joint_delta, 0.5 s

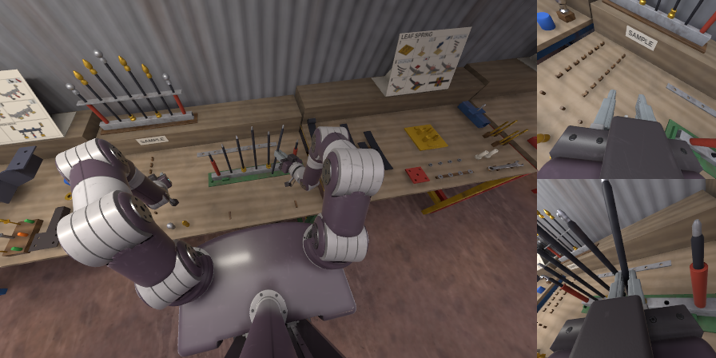R joints 13 39 69 74 -35 -79 19, 523 -163 202, 90 38 -22, 30 -89 -33, 11. L joints 26 29 55 93 -1 -51 0, 489 395 207, 74 35 -57, 43 -90 0, 37. Torso joints 777. Base. Camera 7 -12 915, 47 -9 -88, -19 -98 0

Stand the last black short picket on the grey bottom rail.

R572630472337397424345489 L500500500500500499500500 B500500500
